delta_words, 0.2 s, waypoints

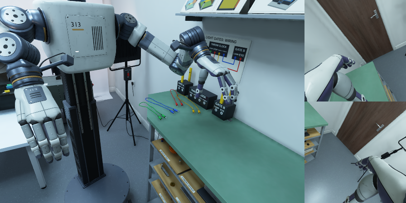R -228 284 338, 0 100 0, 67 0 -75, 96, tips 15 -12 123, 21 106 124, 4 106 125, -13 107 122, -28 104 102. L 209 230 511, 8 97 -23, -59 23 78, 96, tips 15 12 123, 21 -106 124, 4 -106 125, -13 -107 122, -28 -104 102. Base. Camera 546, 2 45 90, 100 -5 0

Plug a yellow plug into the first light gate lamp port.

R right 0 L right 36 down 6 near 22 tipnear 8 ccw 2 tipright 5t500500500i500500500m500500500 B500500500
